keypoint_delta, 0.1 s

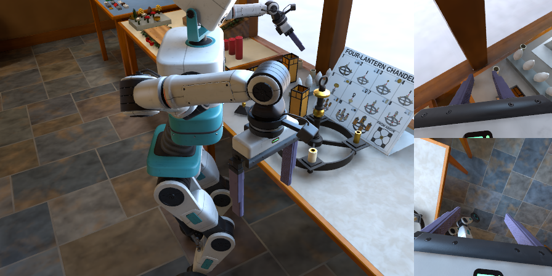R 89 557 562, 0 100 0, -80 0 -61, 128. L 444 763 1827, 62 78 1, 3 -1 -100, 53. Base. Camera 1701, -3 59 81, 100 5 0

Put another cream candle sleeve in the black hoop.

R500500500 L506546536508496504505495504 B500500500
